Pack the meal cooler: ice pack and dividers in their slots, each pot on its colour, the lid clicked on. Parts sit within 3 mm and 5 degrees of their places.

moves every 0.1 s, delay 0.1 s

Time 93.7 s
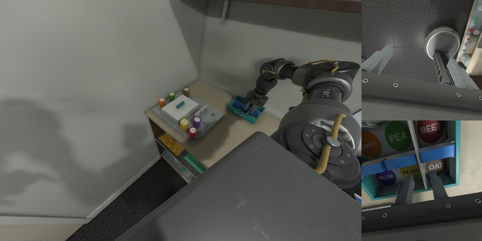C550 R616645394500600500571500430032e619553338 L383569230500600500583500556110e439463234 E466550

R450477499e494490506 Le501500500
R439488499
R435495499
R435500497
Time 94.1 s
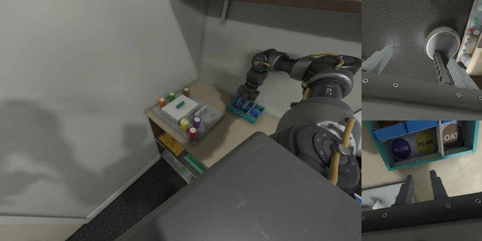C550 R595635394501600500571500430032e617550340 L383569230500600500583500556110e439463235 E466550

R436500497
R435500498
R435500498
R435500499e463494524
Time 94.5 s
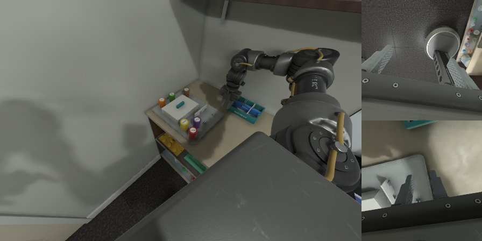C550 R569635394501600500571500430032e607548349 L383569230500600500583500556110e439463235 E466550

R435500498e457492524
R437500498e455489522
R440500498e456490519
R450500499
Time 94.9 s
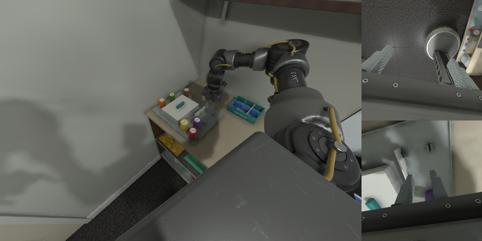C550 R543635393501600500571499430032e590545358 L383569230500600500583500556110e439463235 E466550

R462502499
R477504499
R490503500
R498501500
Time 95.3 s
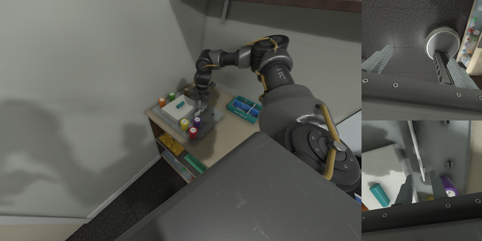C550 R529636393501600500571499430032e577544363 L383569230500600500583500556110e440463234 E466550

hold
hold
R501511500
R501522500
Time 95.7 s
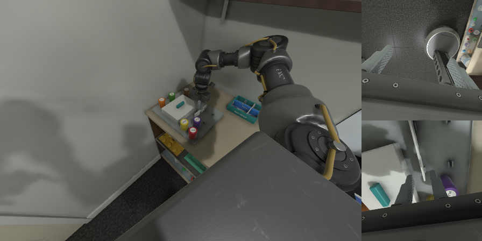C550 R529636393500600500571500430032e576544363 L383569230500600500583500556110e439463234 E466550

R501529499
R500528500
R501523500
R501517500
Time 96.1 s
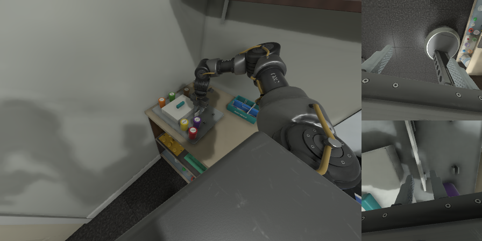C550 R529647393500600500571499430032e575550364 L383569230500600500583500556110e439463234 E466550

R500509500
hold
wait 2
R500500500500500500468
hold
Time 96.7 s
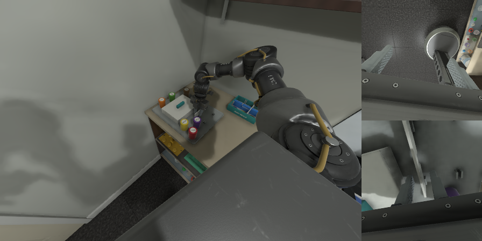C550 R529651393500600500571500430032e574552364 L383569230500600500583500556110e439463234 E466550

hold
hold
hold
hold
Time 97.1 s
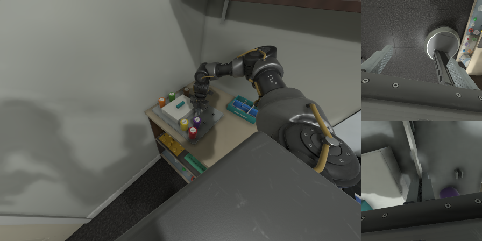C550 R529651393500600500571500430004e574552364 L383569230500600500583500556110e439463234 E466550

R502494500
R504485500
R516479502
R535479505
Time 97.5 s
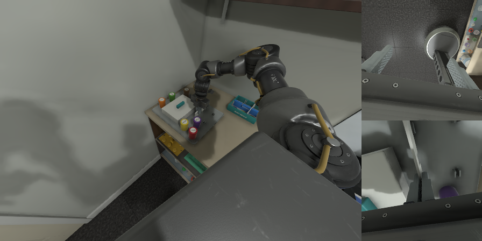C550 R530647393500600500571500430003e576551364 L383569230500600500583500556110e439463234 E466550

R551481508e538487487
R558483510
R559485511
R560486511
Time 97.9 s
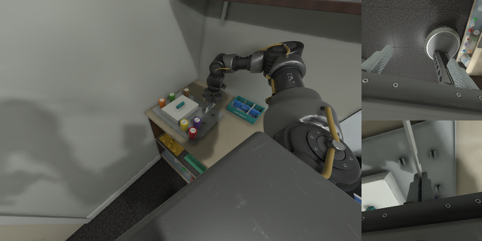C550 R550641396500600500571500430003e588547359 L383569230500600500583500556110e438463235 E466550

R559487511
R560488511
R561491510
R560494510
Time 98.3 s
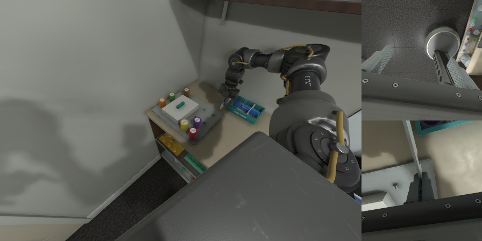C550 R575635401500600500571500430003e602546352 L383569230500600500583500556110e439463235 E466550

R559497510
R555500510
R546504509
R534509507
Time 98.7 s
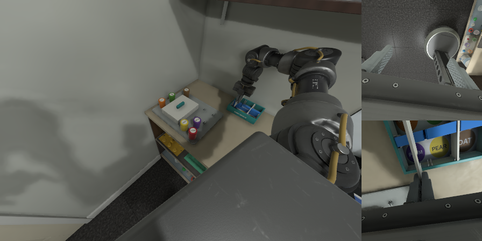C550 R598635404500600499571500430003e608547348 L383569230500600500583500556110e439463235 E466550

R520509504
hold
hold
hold
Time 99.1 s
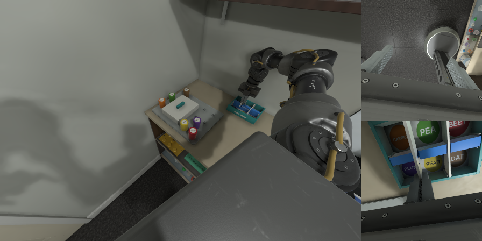C550 R605637406500600500571500430003e607549348 L383569230500600500583500556110e439463235 E466550

hold
hold
R500508500
R499516500
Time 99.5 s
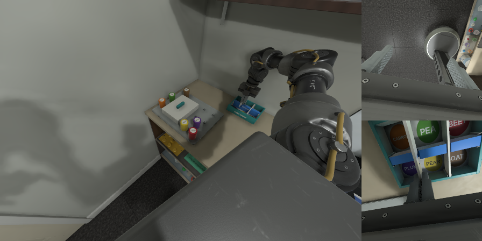C550 R605637406500600500571500430003e608549348 L383569230500600500583500556110e439463235 E466550

R499520500
R499519500
R500519500
R500519500
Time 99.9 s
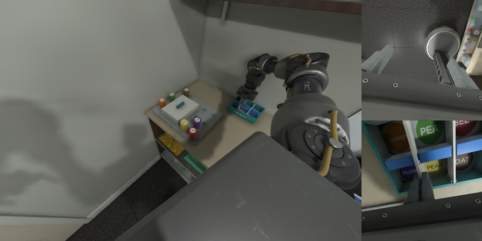C550 R605645406500600500571499430003e606552349 L383569230500600500583500556110e439463235 E466550

R500516500
R500512500
R500506500
R500502499
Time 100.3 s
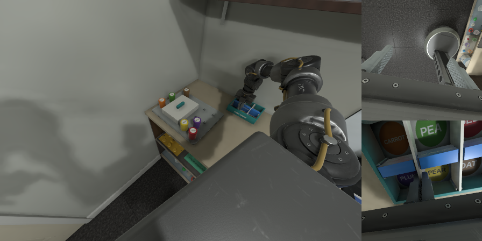C550 R605651406500600500571500430003e604555350 L383569230500600500583500556110e439463235 E466550

hold
hold
R500501500500500500540
R500501500500500500540
R500501500500500500540
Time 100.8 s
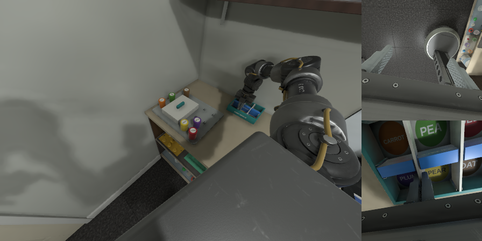C550 R605652406500600500571500430003e605555350 L383569230500600500583500556110e439463235 E466550

R500501500500500500540
R500500500500500500540
R500499500500500500533
hold
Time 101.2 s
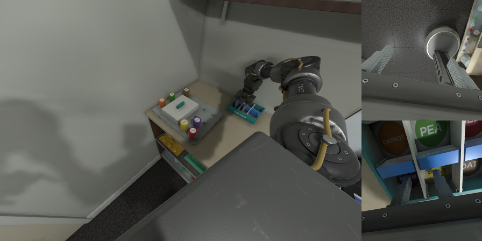C550 R605652406500600500571500430050e604555350 L383569230500600500583500556110e439463235 E466550

hold
hold
hold
R500494500
R499482499501500500500
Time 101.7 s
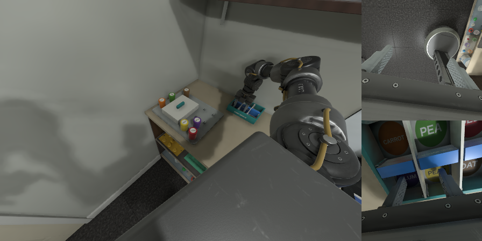C550 R605652406500600500571500430065e604555350 L383569230500600500583500556110e439463235 E466550

R492472495504500500500
R479467489511500501500
R467466483517500503500
R457468477521500507500
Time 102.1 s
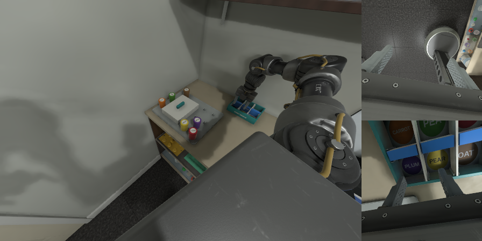C550 R600641403500600510571507430065e613551343 L383569230500600500583500556110e439463234 E466550

R449473473520499511500
R443480469515499512500
R441488467508499511500
R442496465501499507500
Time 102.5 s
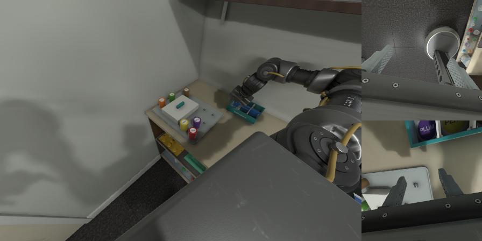C550 R582631394489594532569531435065e628553327 L383569230500600500583500556110e438463235 E466550

R443501463496499504500
R444503462492499501500
R444505461491499497500
R446506461490500490500e441484558 Le500501500
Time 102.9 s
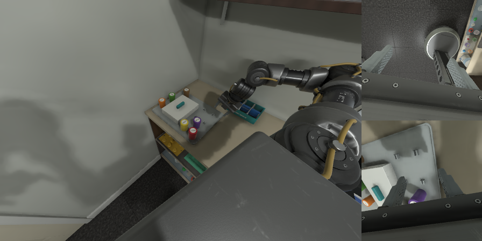C550 R557630378483594529568533434065e625552332 L383569230500600500583500556110e439463235 E466550

R450506463492501484500e418478566
R455504468496502480500e398476564
R458504470499502479500e387479553
R459503471502502480500e375476538
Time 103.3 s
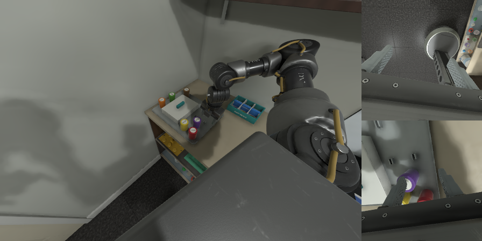C550 R537632364504598521572512431065e595544356 L383569230500600500583500556110e439463234 E466550

R461502472506502482500e368475519
R465501475508502485500e376479501
R471502480507501489500e401486490
R480503487505500494500e436492488
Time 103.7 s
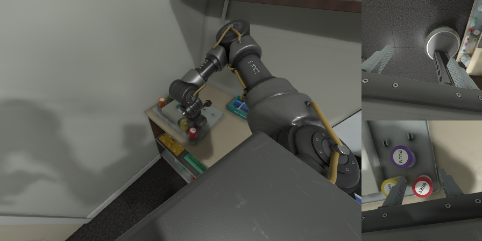C550 R523633353527592529571501430065e545535366 L383569230500600500583500556110e440463235 E466550

R491502494502500497500
hold
hold
hold
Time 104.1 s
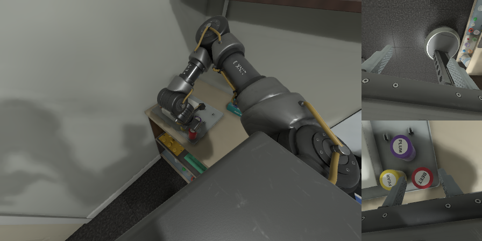C550 R519633351531590531571500430065e527533362 L383568230500600500583500556110e439463235 E466550

R499513500e494503500
R498524501e488511499
R499525501e490516500
R499518501500500501500e496514501
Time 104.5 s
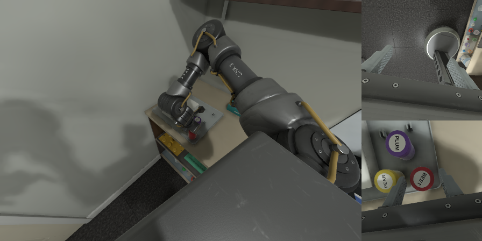C550 R519640352531590531571500430065e525535363 L383569230500600500583500556110e439463235 E466550

R500510500
hold
hold
hold
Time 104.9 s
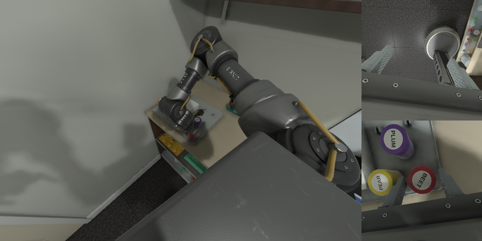C550 R518643351531590531571500430065e524539362 L383569230500600500583500556110e439463235 E466550

R500500500
R500500500500500500481
hold
hold
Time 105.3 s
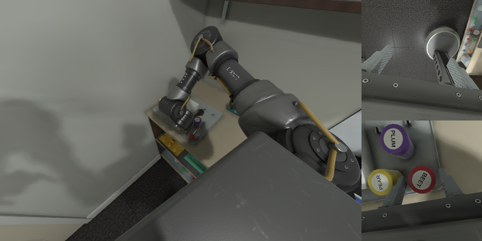C550 R519643351531590531571500430065e524539363 L383569230500600500583500556110e439463235 E466550

hold
R500500500
hold
R500492500
R500479500e500474496
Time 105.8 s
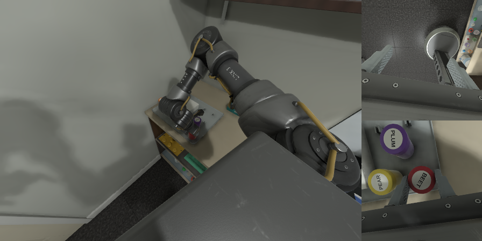C550 R518643351531590531571500430049e524539363 L383569230500600500583500556110e439463235 E466550

R500465501e500457491
R500456502e507452490
R500457508e517458492
R501464519499500499500
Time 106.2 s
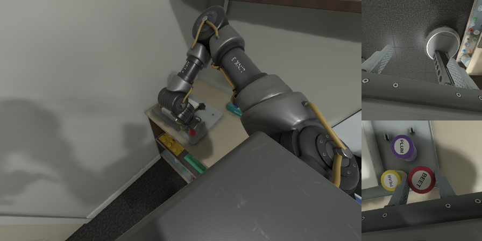C550 R518634352530590531571500430049e525525360 L383569230500600500583500556110e439463234 E466550

R503476533
R505487546499501498500
R506496555499501498500
R505501560499501498500
